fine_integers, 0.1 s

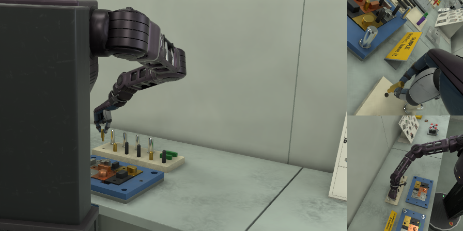R 566 32 914, 1 0 -100, 36 93 0, 2, tips 13 29 104, 13 50 105, 5 37 58, -8 35 51, -18 33 46. Base. Camera -949 -392 1371, 96 11 -25, 13 -99 3
56590,3228,91397,5663,30811,-31,191,1315,2879,10397,1329,4961,10469,548,3698,5762,-819,3481,5097,-1800,3342,4593,0,0,0

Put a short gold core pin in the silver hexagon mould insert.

51875,2601,93450,3646,31204,48,0,1304,3455,10297,1429,4361,10269,547,3694,5582,-819,3481,4897,-1795,3419,4499,3,14,1
